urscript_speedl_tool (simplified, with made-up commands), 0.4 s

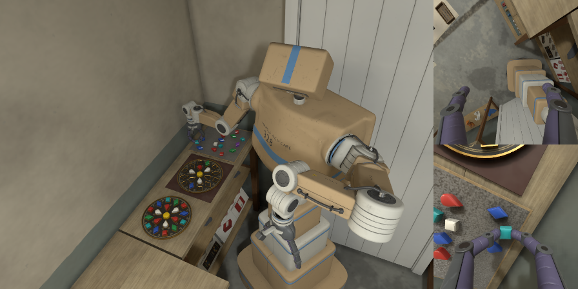R -264 1197 1406, 0 100 0, -100 0 8, 16, tips 0 -17 145, 0 16 146. L 95 891 510, 0 100 0, -53 0 85, 126, tips 0 75 146, 0 -74 147. Base. Camera 2001, -8 66 75, 99 12 0

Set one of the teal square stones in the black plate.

right: speedl(in_tool([0.123, -0.027, -0.032, 0.00, -0.01, -0.12]), a=5)
right: rq_move(253)
right: set_thumb([0.000, 0.000, 0.000])
right: set_index([0.000, 0.000, 0.000])
left: speedl(in_tool([0.000, 0.000, 0.000, 0.00, 0.00, 0.00]), a=5)
left: rq_move(0)
left: set_thumb([0.000, 0.000, 0.000])
left: set_index([0.000, 0.000, 0.000])
set_base([0.000, 0.000, 0.000])
